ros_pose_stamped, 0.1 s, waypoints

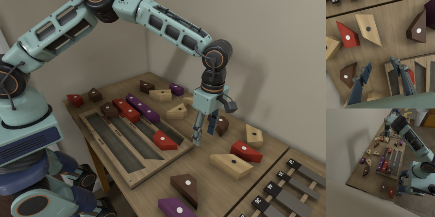R 478 -401 88, -1 2 -100, -100 -6 0, 67. Base. Camera 75 -695 537, 50 65 -57, 78 -62 -3
pose: {position: {x: 0.4776, y: -0.4006, z: 0.0877}, orientation: {x: -0.727, y: 0.686, z: 0.010, w: 0.006}}
gripper: {position: 0.0670}
base: {forward: 0.0000, left: 0.0000, turn_left: 0.000}

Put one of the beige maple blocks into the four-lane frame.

pose: {position: {x: 0.4893, y: -0.4812, z: 0.0860}, orientation: {x: -0.707, y: 0.707, z: 0.008, w: 0.012}}
base: {forward: 0.0006, left: -0.0002, turn_left: 0.000}
